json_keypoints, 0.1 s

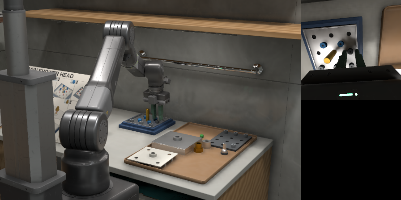R 745 173 54, 12 0 -99, 2 -100 0, 22. Base. Camera -892 -850 677, 81 52 -27, 55 -84 1
{"arm": {"points": [731.1, 172.3, 173.3, 745.0, 193.8, 54.1, 745.8, 151.3, 54.2]}, "base": [0.0, 0.0, 0.000]}

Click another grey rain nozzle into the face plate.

{"arm": {"points": [727.3, 145.9, 189.6, 741.1, 166.9, 70.3, 742.0, 124.5, 70.5]}}
